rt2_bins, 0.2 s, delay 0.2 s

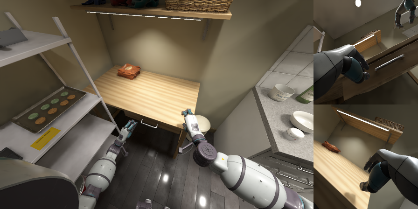R 565 -81 934, 68 18 -71, 69 17 70, 50, tips 21 23 153, 30 93 155, 5 93 155. L 565 292 744, 92 -33 -19, -17 8 -98, 10, tips 20 -42 153, 30 -73 155, 6 -73 155. Base. Head 12 48. Camera 152 16 1506, 65 14 -74, 21 -98 0

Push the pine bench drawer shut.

0 128 128 128 128 128 128 148 128 128 128 128 128 128 128 128 128 118 131 129 128 129 128 216 128 129 128 128 127 128 128 126 128 128 128 128 128 128
